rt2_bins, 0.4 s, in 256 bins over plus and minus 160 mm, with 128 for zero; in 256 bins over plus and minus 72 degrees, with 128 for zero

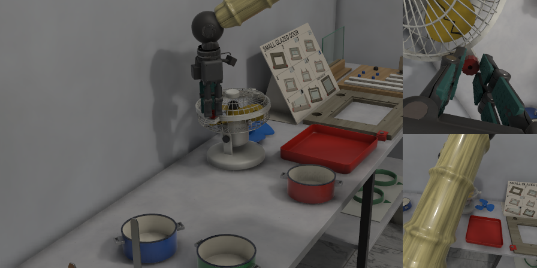R 820 -301 212, -2 -3 -100, -55 83 -1, 22. Camera 293 1286 822, 31 -87 -38, -95 -32 -2

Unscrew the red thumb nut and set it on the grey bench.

0 128 128 128 127 129 181 228
